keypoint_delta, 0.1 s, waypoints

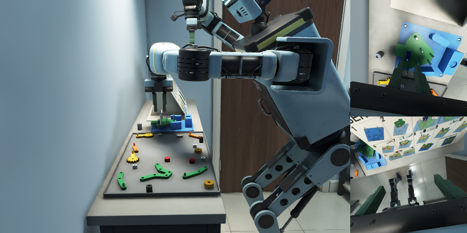R 78 36 1353, 0 100 0, 5 0 100, 110. L -70 275 1121, 0 100 -3, 100 0 -1, 25. Base. Camera 1181, -1 27 96, 100 3 0

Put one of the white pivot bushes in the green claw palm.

R500500499 L550490398504500508496500500 B500500500
